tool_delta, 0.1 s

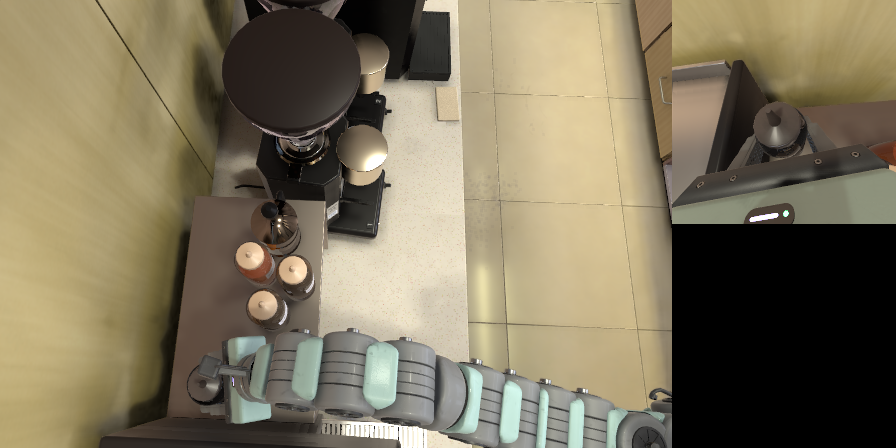R -199 818 -25, -61 79 -8, -12 1 99, 60. Base. Camera 1398, 0 96 28, 100 0 0

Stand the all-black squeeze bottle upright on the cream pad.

R477493481507500490492 B500500499
